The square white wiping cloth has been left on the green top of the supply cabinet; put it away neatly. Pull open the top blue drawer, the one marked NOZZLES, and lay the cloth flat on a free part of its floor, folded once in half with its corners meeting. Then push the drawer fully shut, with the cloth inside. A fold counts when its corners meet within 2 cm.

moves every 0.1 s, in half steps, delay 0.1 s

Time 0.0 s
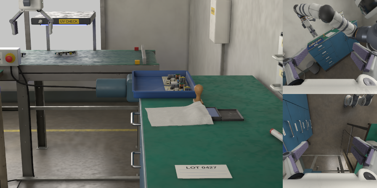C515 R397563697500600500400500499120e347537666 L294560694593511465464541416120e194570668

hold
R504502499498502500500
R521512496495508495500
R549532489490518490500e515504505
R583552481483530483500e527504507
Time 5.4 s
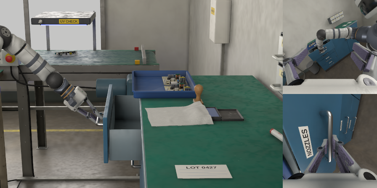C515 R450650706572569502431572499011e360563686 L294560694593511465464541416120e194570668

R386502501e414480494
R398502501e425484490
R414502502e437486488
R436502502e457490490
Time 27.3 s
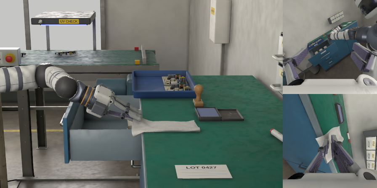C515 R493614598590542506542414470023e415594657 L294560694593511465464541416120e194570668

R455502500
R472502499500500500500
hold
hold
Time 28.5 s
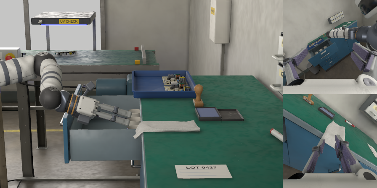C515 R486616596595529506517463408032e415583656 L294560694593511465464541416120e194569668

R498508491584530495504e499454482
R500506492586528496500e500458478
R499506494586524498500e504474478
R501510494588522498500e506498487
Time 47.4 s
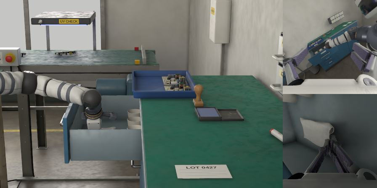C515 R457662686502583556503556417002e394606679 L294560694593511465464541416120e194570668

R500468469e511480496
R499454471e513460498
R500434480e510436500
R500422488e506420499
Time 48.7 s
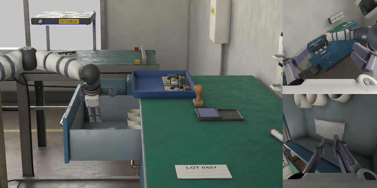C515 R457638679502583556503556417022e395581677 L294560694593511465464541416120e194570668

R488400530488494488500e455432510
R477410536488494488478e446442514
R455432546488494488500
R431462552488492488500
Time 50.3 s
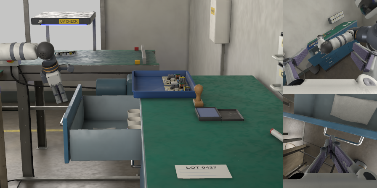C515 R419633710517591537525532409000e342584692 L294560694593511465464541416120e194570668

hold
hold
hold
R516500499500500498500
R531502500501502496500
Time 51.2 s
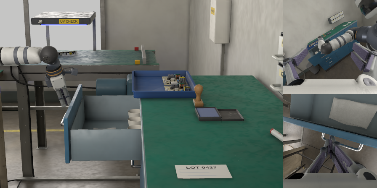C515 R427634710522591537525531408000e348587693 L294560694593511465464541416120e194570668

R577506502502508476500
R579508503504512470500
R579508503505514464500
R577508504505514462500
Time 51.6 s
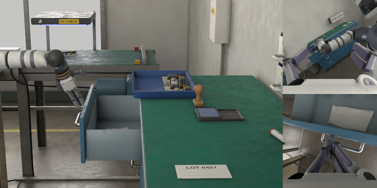C515 R442635711539584537525529407000e352593693 L294560694593511466464541416120e194570668

R575508504505514462500
R575508504505514462500
R573508503503514462500
R573508503503514462500e514564490
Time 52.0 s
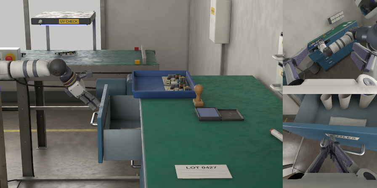C515 R457637712563570534522525406000e354603693 L294560694593511466464541416120e194570668

R573508503505514462500
R573508503505512462500
R573508503504510466500
R573508503503510472500
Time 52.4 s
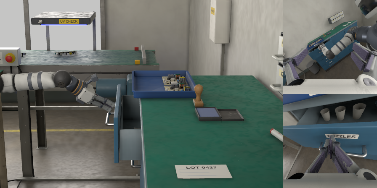C515 R472639712581551529520522405000e359615690 L294560694593511466464541416120e194570668

R573508503502508480500
R565508502503506484500
R553506502502502490500
R540506501
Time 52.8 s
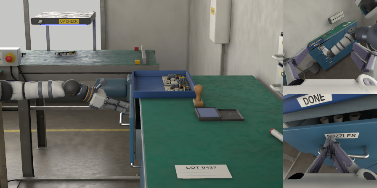C515 R485640713589538525518521404000e369618687 L294560694593511466464541416120e194570668

R533504500500500498500
R528502501
R526500501
R522498500
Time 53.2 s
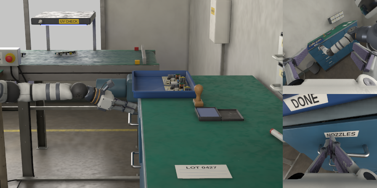C515 R492641713590537525518521404000e375617686 L294560694593511465464541416120e194570668

R514500501
hold
hold
hold
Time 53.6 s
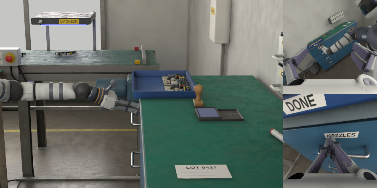C515 R494640713590537525518521404000e376616685 L294560694593511465464541416120e194570668

hold
hold
hold
R477486502500498502524
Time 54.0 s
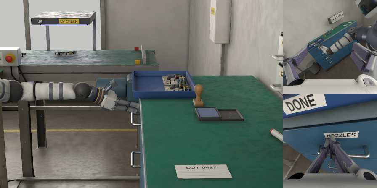C515 R494640713590537524518521404000e376616685 L294560694593511465464541416120e194570668

R447472500500498502540
R427462501500500500540e423498522
R425462500500500500540e423496518
R425464500500500500540e426492515
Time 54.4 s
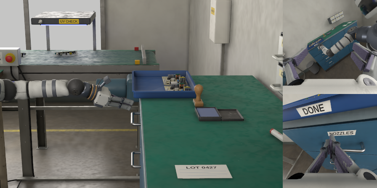C515 R484635713589537525518521404007e364616689 L294560694593511465464541416120e194570668

R429466499500500500540
R453476499500502500531
hold
R498500500
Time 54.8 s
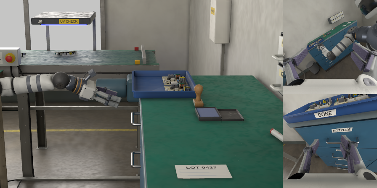C515 R472629713589537525518522404070e354614690 L294560694593511465464541416120e194570668

hold
hold
hold
hold
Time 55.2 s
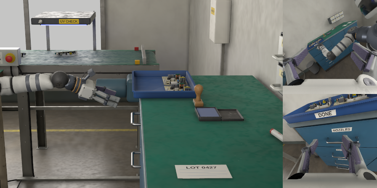C515 R472629713589537525518522404070e354614690 L294560694593511465464541416120e194570668

hold
hold
hold
hold
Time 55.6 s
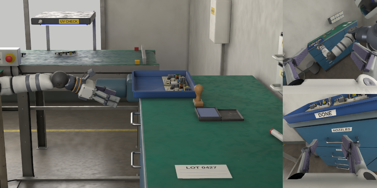C515 R472629713589537525518522404070e354614690 L294560694593511465464541416120e194570668

hold
hold
hold
hold
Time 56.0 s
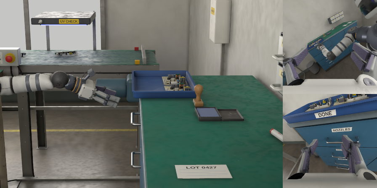C515 R472629713589537525518522404070e354614690 L294560694593511465464541416120e194570668

done
